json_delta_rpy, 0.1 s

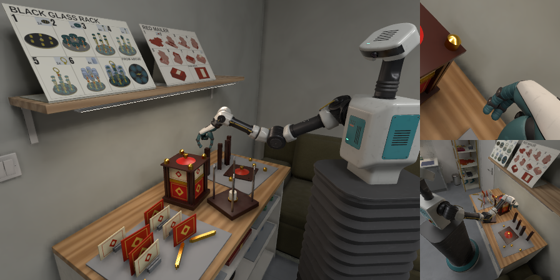R 599 -514 233, 0 -1 -100, 95 -30 0, 42, tips 15 18 124, 24 76 126, 6 75 125, -10 40 66, -21 39 59. Base. Camera 647 788 724, -5 -94 -33, -100 6 0

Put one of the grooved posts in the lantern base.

{"arm": {"position": {"x": -4.2, "y": -17.5, "z": -1.3}, "rotation": {"roll": 0.1, "pitch": 0.1, "yaw": -2.0}}}
